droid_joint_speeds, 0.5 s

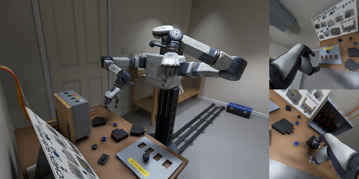R joints 92 20 -100 102 -127 78 -90, 566 -3 95, -1 0 -100, 100 -3 -1, 42, tips 15 18 125, 23 76 126, 6 76 126, -10 40 66, -22 39 59. L joints 113 64 -81 115 74 -105 73, 500 326 335, 0 1 -100, -87 -49 -1, 26, tips 15 -19 125, 15 -75 125, 6 -43 74, -10 -40 66, -22 -39 59. Torso joints 636. Base. Camera 1026 665 497, -67 -68 -32, -72 69 4

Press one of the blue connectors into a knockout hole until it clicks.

[-0.12, -0.35, -0.04, -0.42, -0.06, -0.11, -0.04, 0.56, 0.000, 0.000, 0.000, 0.000, 0.000, 0.000, 0.000, 0.000, 0.000, 0.000, 0.000, 0.000, 0.000, 0.000, 0.000, 0.01, 0.00, 0.01, -0.01, 0.01, -0.02, 0.01, 0.73, 0.000, 0.000, 0.000, 0.000, 0.000, 0.000, 0.000, 0.000, 0.000, 0.000, 0.000, 0.000, 0.000, 0.000, 0.000, 0.000, 0.000, 0.000, 0.000]
